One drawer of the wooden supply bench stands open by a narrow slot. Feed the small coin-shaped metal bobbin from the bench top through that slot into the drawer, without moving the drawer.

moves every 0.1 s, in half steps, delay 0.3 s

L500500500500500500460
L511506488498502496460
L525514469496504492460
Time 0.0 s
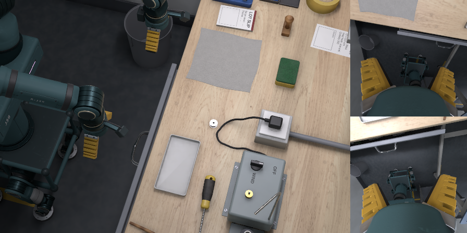C562 R444856428500600500474500404087e364783435 L484857516500600500473500404087e409791552

L542524450493508486460
L557534435491510482460
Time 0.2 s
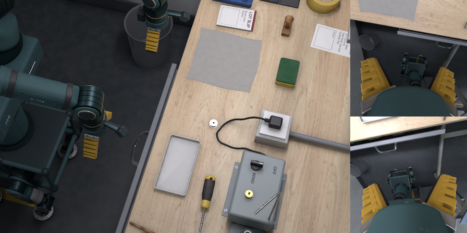C562 R444856428500600500474500404087e364782435 L484857516500600500473500404087e409791552

L563538429491512480466
L566540425489512477500
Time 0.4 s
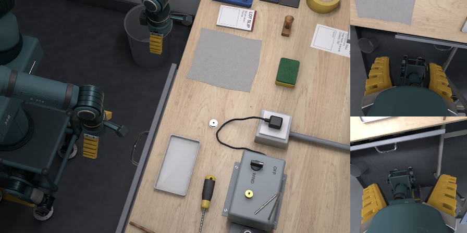C562 R444856428500600500473500404087e364782435 L487859512504600498471499404053e411792551

L566540425489512475500
L563540427489512475500
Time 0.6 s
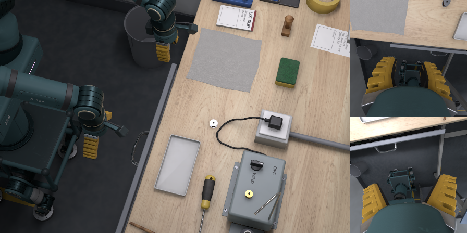C562 R444856428500600500473500404087e364782435 L494863504511599494468498405049e414796547

L563542427489512477500
L565544427489512477500
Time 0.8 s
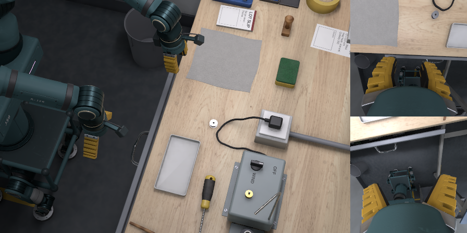C562 R444856428500600500473500404087e364782435 L501867496518598490463497407049e418801543

L565546427489512475500
L563546429489512475500
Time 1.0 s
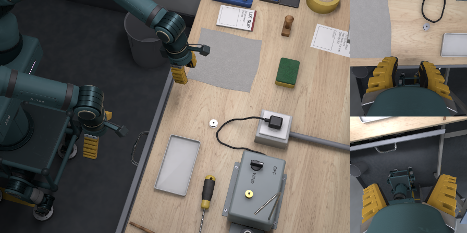C562 R444856428500600500473500404087e364782435 L507871489525596486459497409035e422806538

L563550429489514475500
L563554433489512475500
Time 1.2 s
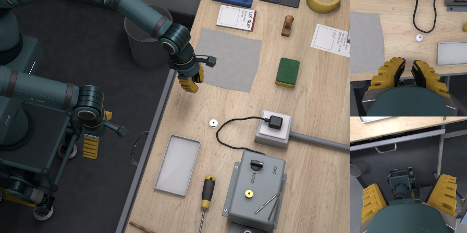C562 R444856428500600500473500404087e364782435 L514876481532593481455497411016e426813533

L555554440489512479500
L542552452491510482500
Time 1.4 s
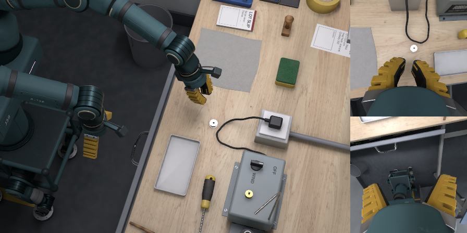C562 R444856428500600500473500404087e364782435 L521880473538589476450498413016e429822528

L529542469493506486500
L517534483494504490500
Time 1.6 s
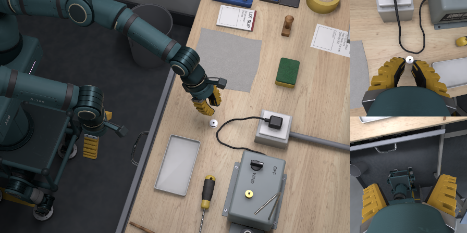C562 R444856428500600500473500404087e364782435 L527886466544585471446499416016e432832523

L508520492496502492500
L504512496498502496500
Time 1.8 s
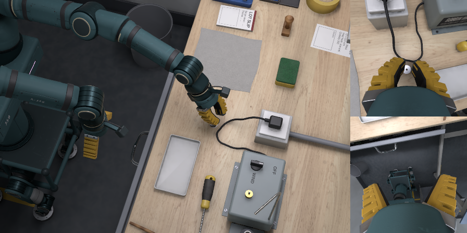C562 R444856428500600500473500404087e364782435 L530891462547582467443499418016e433843519

hold
hold
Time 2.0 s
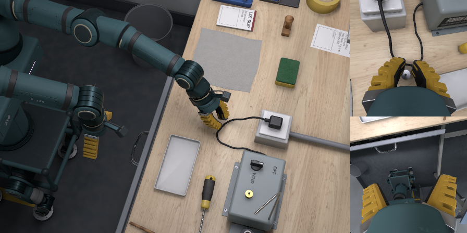C562 R444856428500600500473500404087e364782435 L532894461549580465443500418016e433849517

hold
hold
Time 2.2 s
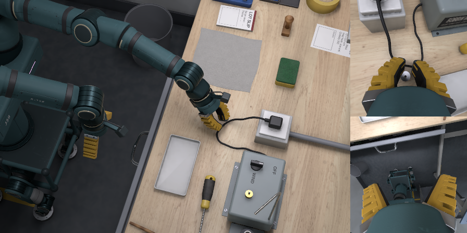C562 R444856428500600500473500404087e364782435 L532895460550579464442500419016e433849517

L500514502
L500528502
L500534502
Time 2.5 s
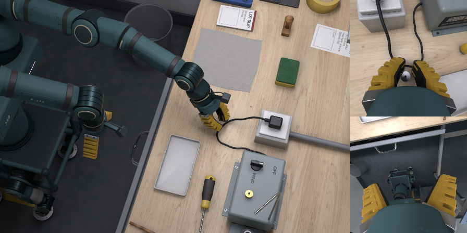C562 R444856428500600500473500404087e364782435 L532895460550579464442500419016e433850517

L498528502
L494520506502500502500
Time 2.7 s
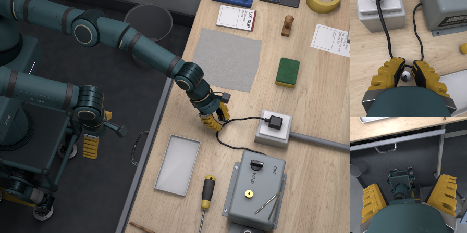C562 R444856428500600500473500404087e364782435 L532896460550579464442500419016e433850517

L488512509506500508500
L477504517511500515500
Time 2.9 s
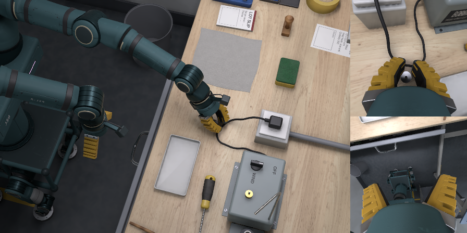C562 R444856428500600500473500404087e364783435 L532900460550579464442500419016e434852517

L467502522515500521500
L459502528519500527500
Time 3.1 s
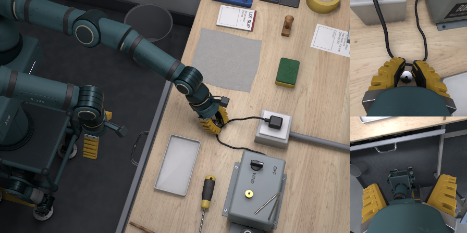C562 R444856428500600500473500404087e364783435 L532902461549579465442500419016e434851518

L455502530521500531500
L455502530523500531500
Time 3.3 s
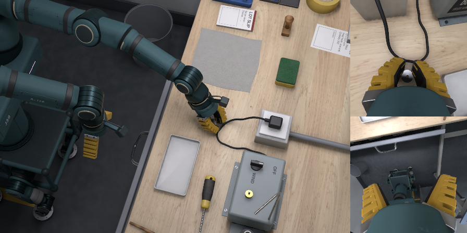C562 R444856428500600500473500404087e364783435 L529903462546583468442500419016e434850518

L454502532523500529525
L461502526517500525500
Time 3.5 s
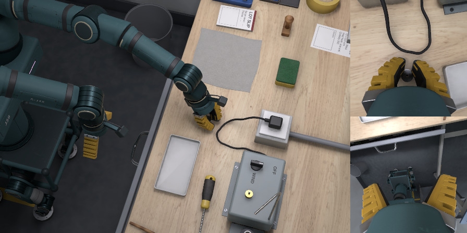C562 R444856428500600500473500404087e364782435 L525903465538589473442500419016e434847519

L473500519513500519500
L486500509
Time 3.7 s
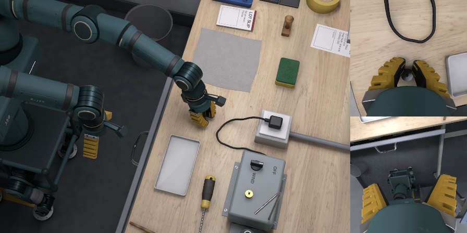C562 R444856428500600500473500404087e364783435 L521903469528594480442500418016e433847518

L494502502
hold
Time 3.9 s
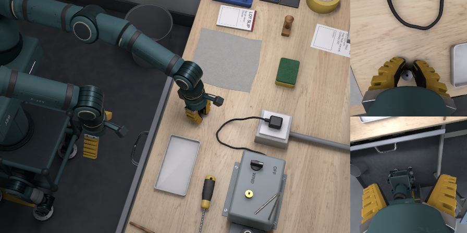C562 R444856428500600500473500404087e364783435 L516903472519597487442500418016e433846518

L500500500500500502500
hold
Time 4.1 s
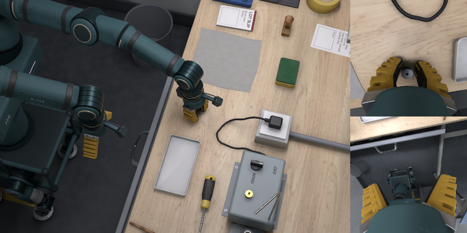C562 R444856428500600500473500404087e364783435 L515904473515598490442500419039e433848517

hold
hold
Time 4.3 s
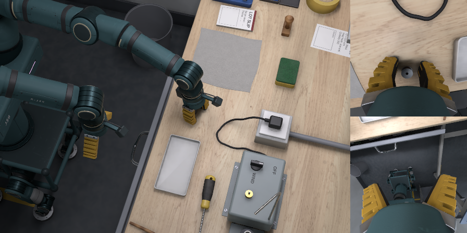C562 R444856428500600500473500404087e364783435 L514903473515598490442500419043e433847517

L494500506504500504500
L488502509506500506500
